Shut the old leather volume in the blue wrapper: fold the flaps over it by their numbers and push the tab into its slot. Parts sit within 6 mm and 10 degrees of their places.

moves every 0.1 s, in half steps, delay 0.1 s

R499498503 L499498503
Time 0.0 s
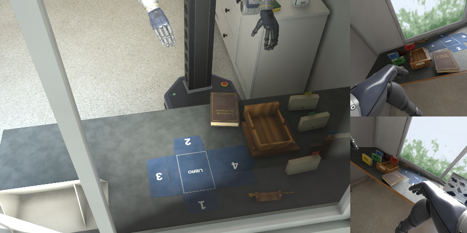C548 R488759608530595492529483406096t515488623i521606624m504606625r487607622l472604602e459760698 L591764604475596485460504592096t515512623i521394624m504394625r487393622l472396602e592772690

B502498500
B507494500
L500500500 B514488501
B521481501
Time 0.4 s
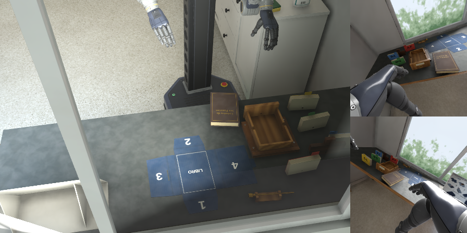C548 R487758607530595492529483406096t515488623i521606624m504606625r487607622l472604602e458760696 L590763602475596485460504592096t515512623i521394624m504394625r487393622l472396602e591772688

R498504494 B527475502
B533470502
B538466502
B542462502
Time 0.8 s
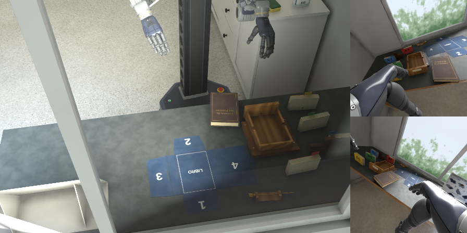C548 R479759591530595492530483406096t515488623i521606624m504606625r487607622l472604602e451760683 L583764587475596485460504591096t515512623i521394624m504394625r487393622l472396602e584772675

L500500500 B546459502
B548457503
B550455503
B551454503
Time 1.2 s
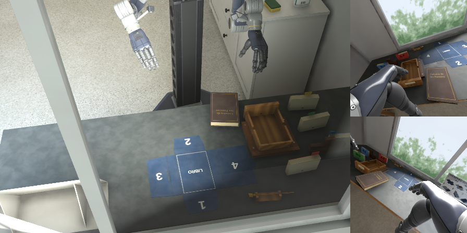C548 R468759566530595493530483406096t515488623i521606624m504606625r487607622l472604602e439760658 L571764563475596485459504591096t515512623i521394624m504394625r487393622l472396602e572772652

B551455503
B550456503
B547457502
B544460502
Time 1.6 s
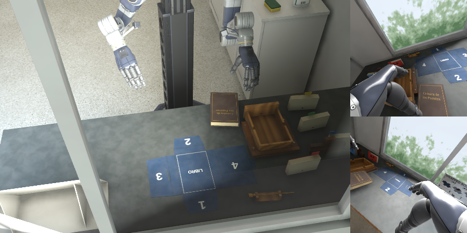C548 R455759538530595493531483406096t515488623i521606624m504606625r487607622l472604602e426760631 L559764536475596485458503591096t515512623i521394624m504394625r487393622l472396602e559772625

B541464502
B536468502
B530472502
B525477502
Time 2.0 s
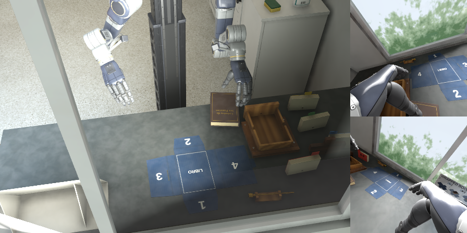C548 R445759517530595494532484407096t515488623i521606624m504606625r487607622l472604602e415760609 L549764516476596485458503590096t515512623i521394624m504394625r487393622l472396602e549772604

B519483501
B512490500
hold
hold
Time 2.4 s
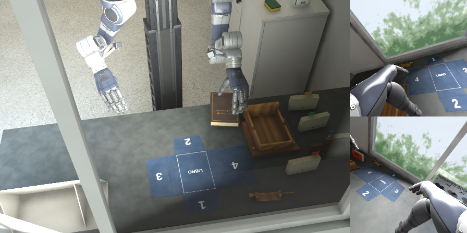C548 R441759508530595494532484407096t515488623i521606624m504606625r487607622l472604602e410760598 L545764507476596485457503590096t515512623i521394624m504394625r487393622l472396602e544772594

hold
hold
hold
hold
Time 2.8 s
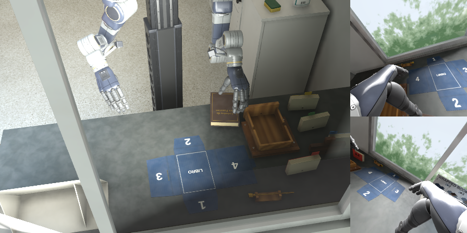C548 R442758509530595493532483407096t515488623i521606624m504606625r487607622l472604602e410760598 L546764508475596484457504590096t515512623i521394624m504394625r487393622l472396602e544772594

hold
hold
hold
Rm500499500
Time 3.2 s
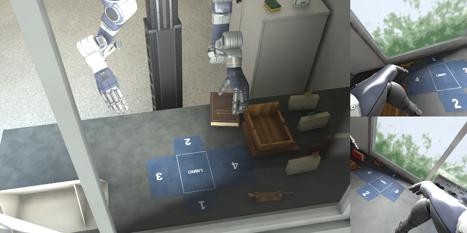C548 R442759509530595493532483407096t515488623i521606624m504606625r487607622l472604602e410760598 L545764507476596485457504590096t515512623i521394624m504394625r487393622l472396602e544772593

Ri498500500m500488501r500494501l500499500
Ri496500500m500457488r500467498l502482507
Ri495500500m502442464r502439474l505451500
Rm502457455r502446453l507438474
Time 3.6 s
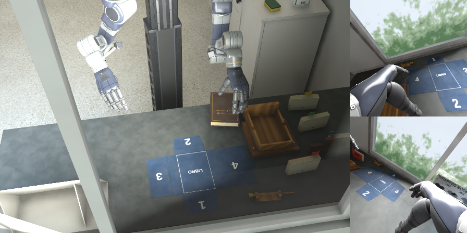C548 R442759509530595493532483407087t515488623i518605624m504574620r487583622l473593607e410760597 L545764507475596485457504590096t515512623i521394624m504394625r487393622l472396602e544772593

Ri498500500m502481466r504471452l505458454
Rr502493474
Rm500498493r500499492l501500481
Rm500500496r500500495l501501493
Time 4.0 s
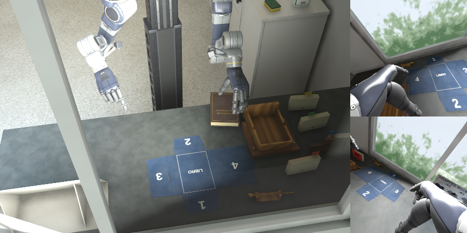C548 R442759509530595493532483407071t515488623i515605624m506543578r490539571l478539565e410760598 L545764508475596485457504590096t515512623i521394624m504394625r487393622l472396602e544772593

Lt500501500i500499500
Rr500501497 Lt500506498i500493497m500496498r500499499
Lt500514493i500484491m500489494r500492496l500496497
Rr500500499 Lt502520487i500479485m500481487r500484490l499489492
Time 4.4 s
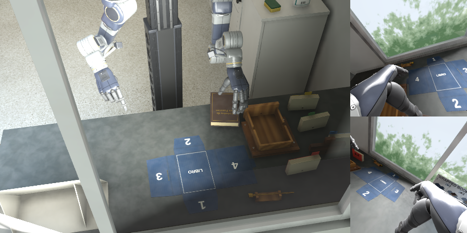C548 R442759509530595493532483407072t515488623i515606624m506543575r490540567l479540560e410760597 L545764508475596485457504590096t515515622i521392623m504391624r487392621l472395602e544772593

Lt502518486i500483487m500481486r500482488l499485488
Lt497511490i500490490m500488490r500489491l498485486
Lt498504495i500495494m500494494r500493494
Lt499501498m500498498r500494495
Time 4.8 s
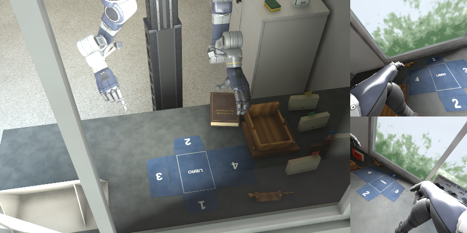C548 R442759509530595493532483407072t515488623i515606624m506543575r490540566l479540560e410760597 L545764508475596485457504590096t515536607i521372609m504371610r487374609l471381590e544772593

Li500499499
R501500502 Ll499497496
R501506497501502497500
R502516492504506495500
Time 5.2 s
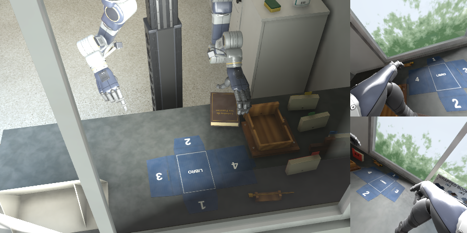C548 R442759508530595493532483407072t515488623i515606624m506543575r490540566l479540560e410760597 L545764508475596485457504590096t515536606i521370607m504370608r487369605l471380589e544772593

R505528485508510490500e531516492 Ll499497496
R509542477510512486500e546524487
R518554469511514483500e553528482 Ll499497496
R528562463513516484500e561528477 Ll499497496
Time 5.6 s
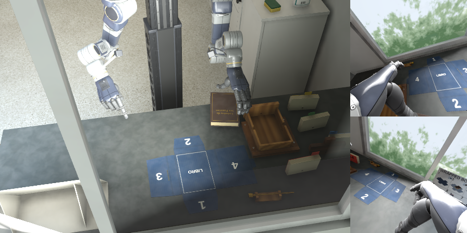C548 R444767504538592497523487404072t515488623i515606624m506543575r490540566l479540560e416764596 L545764508476596485457504590096t515536606i521370607m504370608r487369605l470379588e544771593

R539568458515514483500e569528467
R554568451515512483500e571524459 Ll499497496
R567564445514508488500e573522450 Ll499497496
R577556438512506492500e572516441 Ll499497496
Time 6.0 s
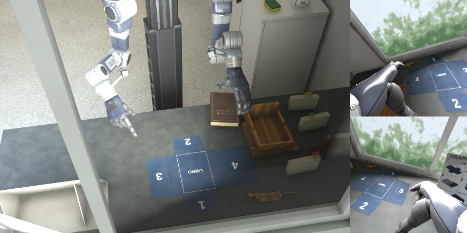C548 R454782494550587503512497401072t515488623i515606624m506543575r490540566l479540560e431770589 L545764508476596485457504590096t515536606i521370607m504370608r487369605l470378587e544772593

R582544435509502496500 Ll499497496
R582528432 Ll499497496
R578514430501498504500e551498431
R568504432498496508500e539494432
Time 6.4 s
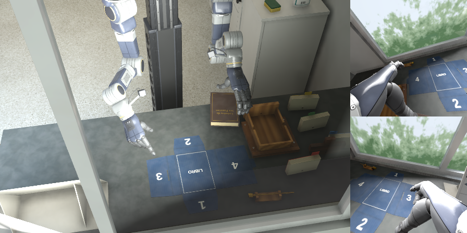C548 R472790479552585508512503401072t515488623i515606624m506543575r490540566l479540560e447772575 L545764507476596485457504590096t515536606i521370607m504370608r487369605l470377586e544772593

R554496436497498509500e532492436
R546490446495498510500e526490445
R533486455495498510500e520490454
R520488465495498508500e513490465
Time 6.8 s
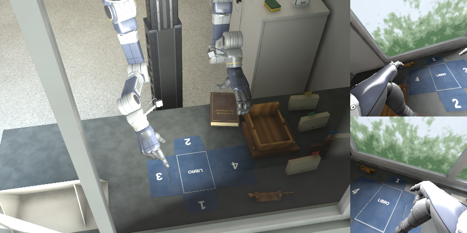C548 R484790465545589508514502401072t515488623i515606624m506543575r490540566l479540560e454770561 L545764508475596485457504590096t515536606i521370607m504370608r487369605l470377586e544772593

R511492481496498505500
R505494492
hold
hold
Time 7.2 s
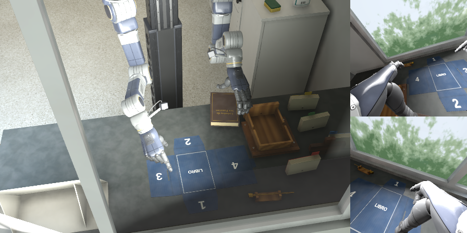C548 R486788461542591507515500401072t515488623i515606624m506543575r490540566l479540560e456769556 L545764508475596485457504590096t515536606i521370607m504370608r487369605l470377586e544772594

hold
hold
hold
R499498506
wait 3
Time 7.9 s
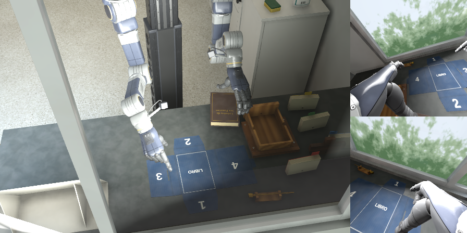C548 R486788461542590507515500401072t515488623i515606624m506543575r490540566l479540560e456769556 L545764508475596485457504590096t515536606i521370607m504370608r487369605l470377586e544772594

R498502501t500501500i500499500 L499502510496514493500r500501500
R498504501t500509503i500492503m500500498r500500499l500500499 L499504517491528487500t500499501l500498498
R497506502t500503501i500498501m500500499r500501500l500499500 L500504526490532485500i500501501
R497510502t500508502i500492502 L502506532488532486500i500501500r500501501l500499499
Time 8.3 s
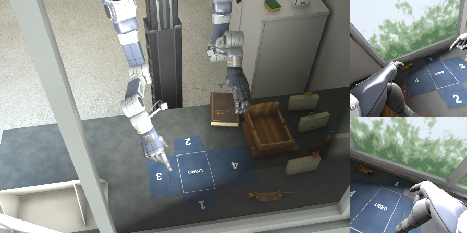C548 R486789461542590507515500401065t515492624i515601625m506543574r490540566l479540559e456769557 L545764510480597484470509595096t515536606i521370607m504370608r487370605l470376585e544772597

R497512499t500513502i500486502m500500498r500500498l500500498 L502510537487534484500i500501501m500501501
R497512499t500504500i500495500m500500501r500499500l500501500 L502512539489534483500m501500500
R497512499r500500501l500500501 L502512539490532485500t500497502i500502501m500501500
R497514499t500501500i500499500m500500501r500500501l500500501 L502512539490532485500t499500500i500501500m500499500l500501501
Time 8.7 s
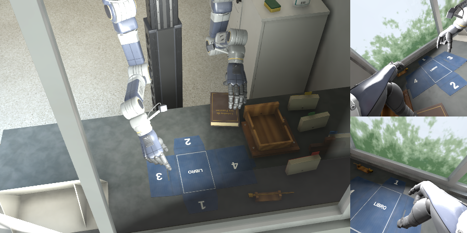C548 R485792461542590507515500401052t515501626i515592626m506543573r490540565l479539559e456769557 L546767517487597480497520598096t515536607i521371608m504370609r487371606l470376584e542772609

R498512501t500518501i500482501m500500497r500501498l500500498 L502512539490532485500t500497502i500502501m500501501
R499512503498502501500t500502499i500497499m501500500r499500500l501500500 L502512539488532486500t500500501i500500501m500502502r500501501
R499514503m500500501r500500501l500500501 L502514539488534486500t500497503m500501501
R499514503t500494498i500505495 L502516539490534485500t500501500m500501501
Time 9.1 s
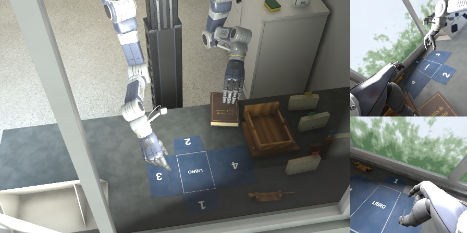C548 R485795461542591506515500401042t515507625i515585626m506543573r490540565l479539559e455770558 L547769525492596475523527594096t515533609i521373609m504372610r487371606l470377585e539770621

R499516503t500501496 L503516538489532483500t500501499
R499520503t500509499i500493499m500500499r500500499l501500499 L503516538489532483500t500501499i500501500r500501501l500500501
R501520502t499500500i500499496m500500501r499500500l501500500 L502516539490534485500m500501501
R503520501t500501495i500497492m500500501r499500500 L502518539490534485500m499500500l501501501
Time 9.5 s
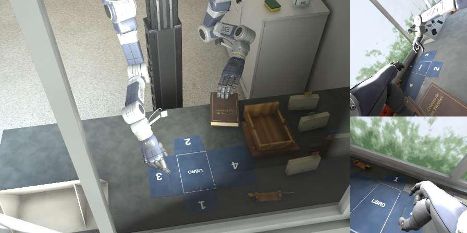C548 R485799461542591506515500401041t515508623i515584623m506543574r490540566l479539559e454770559 L548773533496595468549529582096t515534609i521373609m504372610r487372607l470377585e536767630

R504520499t500501493r500500501 L502520537490532485500t500497502i500501501m500501500
R503520501t500503493i500497493 L502520537490532485500t500499501m500501501
R501520502t500505491i500497494 L502522537489534483500t500496502l500499499
R501520502t500505492i500496494 L502522537489534483500t500500501m500501501r500501501
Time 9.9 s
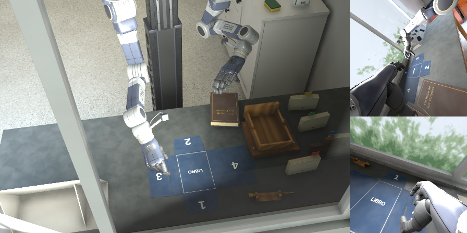C548 R485804461542591506515500401037t515510616i516581613m506543575r490540567l479539560e454770560 L548777541499592462571528565096t515532610i521374610m504373611r487373607l471379589e534764635

R502520503t500505492i500497496r500500499 L503524534490532485500t500497502i500501501
R501518504t501504495i501496498 L502526532490532485500t500494504i500503502m500502500
R501516504t501504498 L502528529490534485500t500501499i500500501m500500501
R499516503t501504499i501495499m500500499l500500499 L503530527489534483500t500503499i500499499m500499500r500501501l500501501
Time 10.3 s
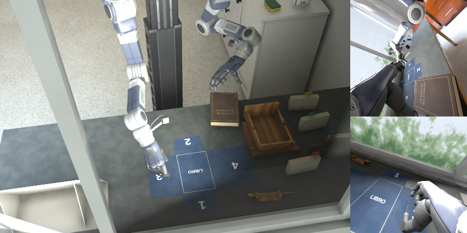C548 R486808461542591506515500401028t516517607i516576607m506543575r490540566l479539560e454770561 L549783548499589455587523543096t515528613i521376612m504375612r488374608l470378587e533762639

R499514503t501511498i502489497m500500497r500500497l500500498 L503534522489532483500t500501499i500501500m500500501
R498512501t500504500i500495501m500500499r500500501l500499500 L499536517490532485500t500501500i500501501m500501501
R498512501t500502500m500500501r500500501l500500501 L499532510490532485500t500498501i500502502m500502501
R498510501i500499502 L501528504490532485500t500501500i500500501r500501501
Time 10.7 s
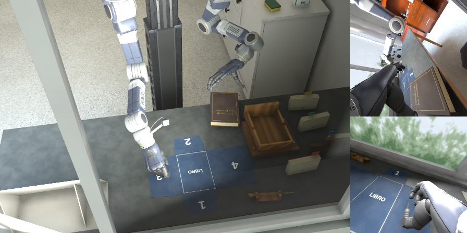C548 R486812461542591506515500401017t517524606i517568607m506543573r490540565l479539559e453770561 L549790552497585448597514518096t515530612i521376612m504375613r488374609l471379588e535762640

R500506500t500501500 L500522500490532485500t500498501i500501500m500502501
R500504500t500503500 L499514498491528487500t500501500i500499500m500500501
Rt500502500i500497499 L500508500495518492500
R499500503t501506498i501493497m500500497r500500498l501500498 L499504503498508497500
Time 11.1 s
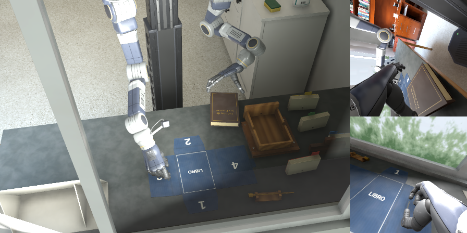C548 R486813461542591506515500401015t517525606i518567608m506543574r490540566l478539560e453770561 L549794551494582443600505495096t515530613i521376612m504376614r488375610l470379588e538763638

Rt501502500i499500500m501500500r499500500l501500500 L498500501499502498500
Ri500502501m500500501r500500501
Rr500500501l500500501
Ri500501500
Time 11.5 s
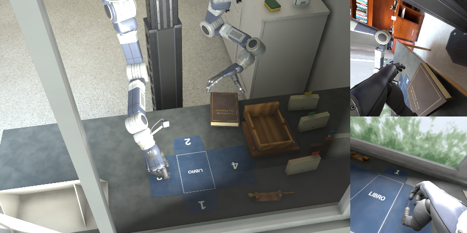C548 R486813461542591506515500401012t517528606i518566608m506543574r490540566l479539560e453770561 L549794551493582443600503493096t515531612i521376613m504375614r488375610l470379588e539764637

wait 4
L499498503
hold
hold
L499500503
hold
R498502501 L498502501
R498516501 L498512494
R499528503 L497524485
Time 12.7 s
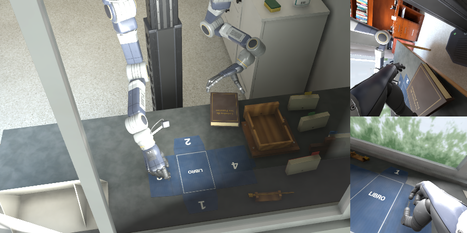C548 R486814461542591506515500401012t517527606i518566608m506543575r490540566l479539560e453770561 L549794551493582443600504493096t515531612i521376613m504375614r488375610l470379588e539764637

R501528502 L496536476
R501522502 L496544472
R498516501 L496544472
R498512501 L498536475
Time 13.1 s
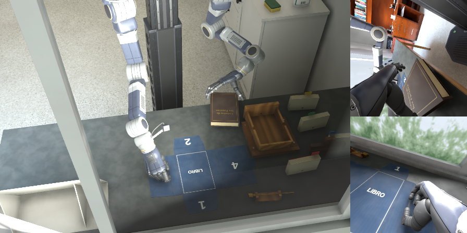C548 R486819461542591506515500401012t517527606i518566608m506543575r490540566l479539560e453770561 L548802546493582443600504493096t515531612i521376613m504375614r488375610l470379588e540765634

R498510501 L498526482
R499508503 L498516489
R494508509 L498508497
R488508518 Lt500496503i500507505m500506504r500505504l501502503
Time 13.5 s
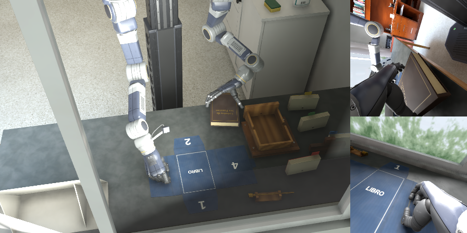C548 R486821461542591506514499401012t518527606i518566607m506543575r490540566l479539560e453770561 L548808542493582443600504493096t515531612i521376613m504375614r488375610l470379588e541767631

R478506529t499499501 Lt500495503i500508505r500506504l501503503
R469506540i499500501 Li500508505m500506504r500506504l501504504
R460506548 Lt501496502i500502501m500506504r500506504l501505505
R457506552 Lt501502498m500505503l500505504
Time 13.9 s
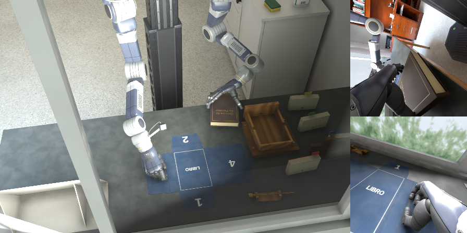C548 R482821466542591505514499401012t518528606i518566607m506543575r490540566l479539560e450771566 L548809542493582443600504493096t514529614i521380616m504381618r488381614l472384593e541767631

R459506551t498498501 Lm500505503r500505503l500505504
R465508545 Lt501494503i500507503m500502500r500504503l500504503
R472508535 Lt501478510i500513505m500504500l500503502
R480508525 Lt502465512i500519507m500509501
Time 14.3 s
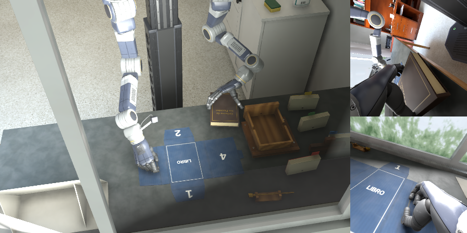C548 R474821475542591505514499401012t518528606i517566607m506543575r490540566l479539560e445772575 L548809542493582443600504493096t514529613i521381616m504384621r488387618l472390598e541767631

R488508515 Lt502466509i500521507m500512502
Lt502466508i500523508m500515503r500503501l500502501
Li500524508m500516503l500502502
Ri500501501 Lt502469507
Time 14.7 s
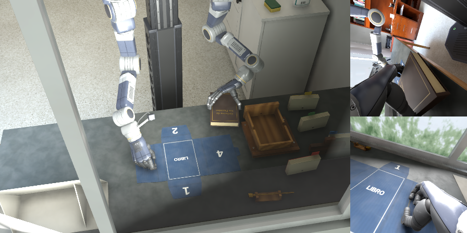C548 R471821477542591505514499401012t518528606i517566607m506543575r490540566l479539560e443772577 L548809542493582443600504493096t514520618i520383617m504384620r488389620l472392599e541767631

R499504506t498497502
R500494500 L500494500
R506482491501498502500t498496501i499502501 L500484500
R517470475502498506500i499501500 L498466501
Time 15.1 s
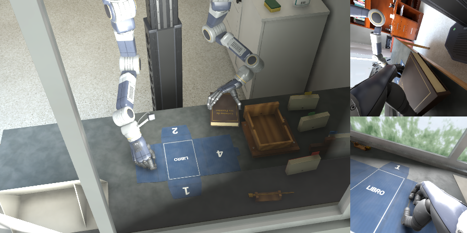C548 R471821477542591506514500401013t517527607i517567608m506543575r490540566l479539560e443772577 L548808542493582443600504493096t516520618i521384617m504385620r488391620l472394601e541767630

R526464459503500508500t501500499i500501499 L497454499t497469506
R534464442504500509500i500500499 L486466485500498500500
R541468431503500512500 L469482468500494500500
R544474424502500511500 L453492450500494500500t495470506i500525508m500516503
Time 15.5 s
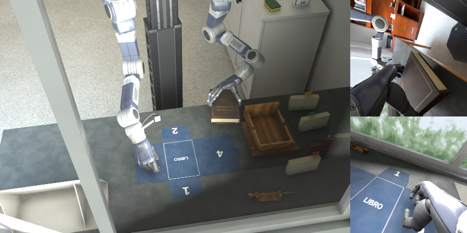C548 R477814469537593508515502401016t517525607i517568608m506543575r490540566l479539560e449772567 L547802540494582443600503494096t518520619i521383617m505385620r488391620l472394601e541767629

R544480424502500511500i500501500 L445496438498494501500
R544484424502500511500 L439498432498494501500
R545488426502500511500t500499500 L437500429499494498500t496471506
R540494433502500511500 L436502427499494498500
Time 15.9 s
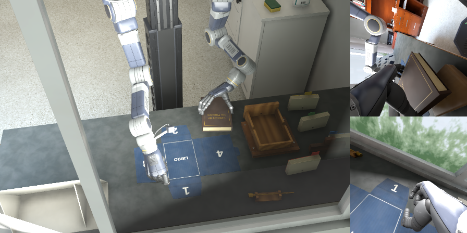C548 R486810451529595510515506401016t517525607i517569608m506543575r490540566l479539560e459766549 L536801527496582443600504499096t516519619i522383617m505384620r488391620l472394601e543769624

R532500443502502511500i500501500 L436504427498494501500
R523510461502502511500t500499500 L437506429498494501500
R515514479501500509500 L437506429498494501500t496472506i499526508m499518503
R506510491500500507500 L436508427498494501500
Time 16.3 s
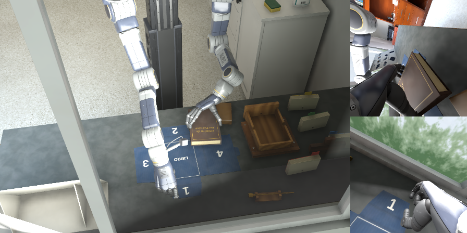C548 R493811439521597513514510401017t517524607i517570608m506543575r490540566l479539560e464758535 L522803510500582443600503504096t515520619i522383617m505384620r488391620l472394601e544772612

L436510427500494500500
R499498503 L437512429500494500500
L439514432498494501500
L450518442498494501500t498472506
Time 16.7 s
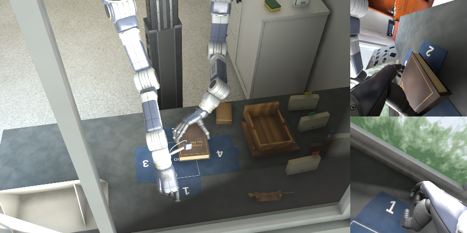C548 R494812437518597513513511401018t517524607i517570608m506543575r490540566l479539560e465756533 L508806494502582443600503508096t514521618i522384618m505385621r488391620l472394601e541772597

L462520456497494499500
L475518473497494499500
L487516487498496501500
L494508494
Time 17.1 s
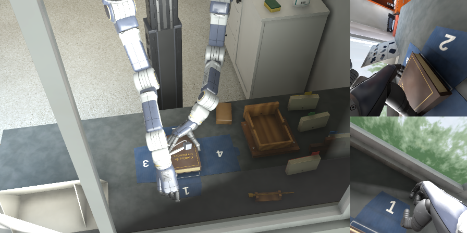C548 R494812437518597513513511401018t517524607i517570608m506543575r490540566l479539560e465757533 L500811483505582443599503513096t515520618i522384618m505385621r488391620l472394601e538770588

L497502499500498500500
hold
Lt498474506i499526507m499517503
hold
